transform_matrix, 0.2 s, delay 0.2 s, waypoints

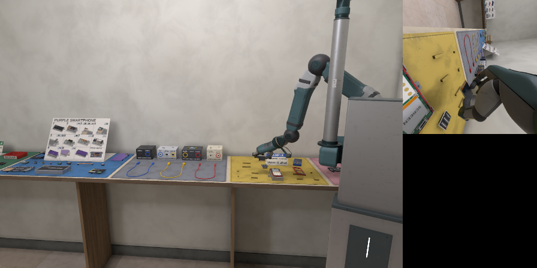R 173 537 938, 53 35 -77, -47 88 7, 16, tips 17 25 107, 17 68 108, 6 44 67. Base. Camera -1213 43 1405, 82 53 -22, 54 -84 -1
matrix: -0.702 -0.473 0.533 0.173 -0.327 0.878 0.349 0.537 -0.633 0.071 -0.771 0.938; gripper: 0.016; thumb: 0.017 0.025 0.107; index: 0.017 0.068 0.108; middle: 0.006 0.044 0.067
base: 0.000 0.000 0.000

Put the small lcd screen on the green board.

matrix: -0.698 -0.471 0.540 0.171 -0.325 0.879 0.348 0.538 -0.639 0.068 -0.767 0.938; gripper: 0.014; thumb: 0.017 0.027 0.105; index: 0.018 0.064 0.106
base: 0.000 0.000 -0.056
